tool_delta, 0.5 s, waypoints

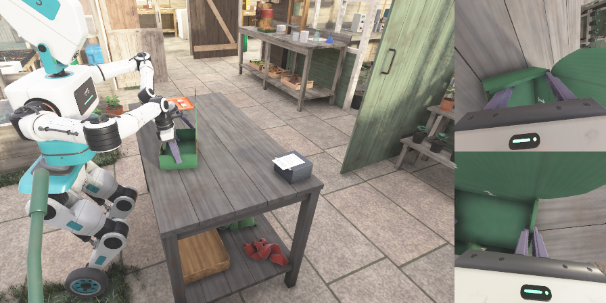R -208 637 931, 20 98 3, 15 0 -99, 10. L -212 630 1159, 61 79 6, 77 -61 15, 85. Base. Camera 689, 0 54 84, 100 -1 0

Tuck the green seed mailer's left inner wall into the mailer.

R499496501500500501496 L514486514504501504499 B500500500
